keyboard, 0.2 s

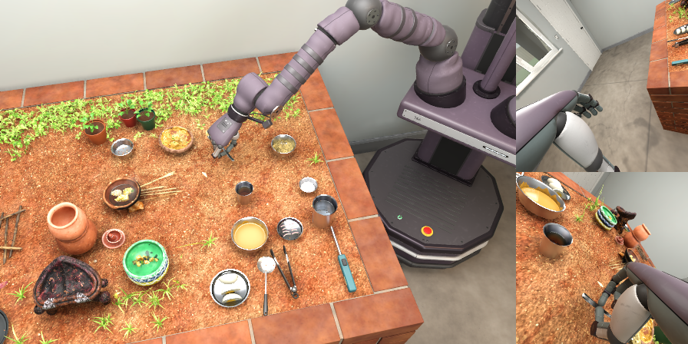R -110 1118 892, -11 99 14, -72 2 -69, 0, tips 17 31 122, 17 48 124, 7 38 65, -9 36 57, -23 36 52. L 710 898 442, 0 100 0, 55 0 83, 114, tips 15 24 137, 21 -109 141, 4 -109 141, -13 -110 136, -28 -111 118. Camera 1905, 0 81 59, 100 0 0

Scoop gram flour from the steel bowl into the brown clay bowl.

R> a30 k1
